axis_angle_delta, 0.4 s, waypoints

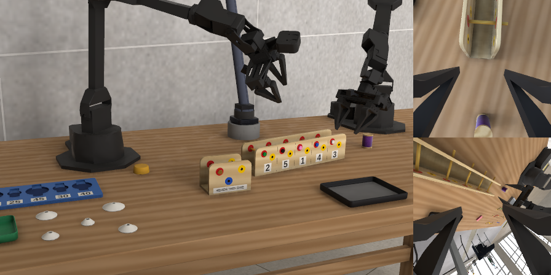R 318 -81 202, -5 66 -75, -57 59 57, 60. L 269 176 71, 9 -48 -87, -99 -13 -3, 66. Camera 1323 -754 404, -87 41 -26, 43 90 1

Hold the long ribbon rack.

right position: 0.1 0.3 -0.1; rotation: 0.00 -0.58 0.81 2.9; gripper: 6.0
left position: 0.1 -0.3 -0.4; rotation: 0.66 0.75 -0.01 0.7
